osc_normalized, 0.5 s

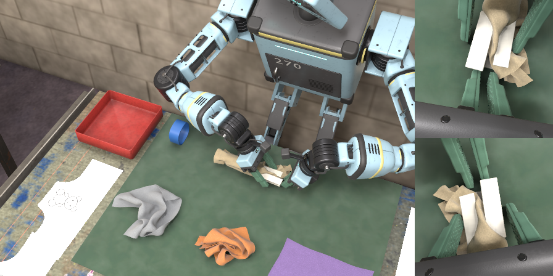R 477 31 871, -1 58 -82, 100 -1 -2, 62. L 478 92 872, -1 -47 -89, -100 0 1, 12. Base. Camera 1405 322 2158, -58 -31 -75, -44 90 -3

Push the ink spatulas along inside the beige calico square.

[0.000, 0.000, 0.000, 0.000, 0.000, 0.000, -0.13, -0.002, -0.094, 0.001, 0.000, 0.000, 0.000, 0.79, 0.000, 0.000, 0.000]
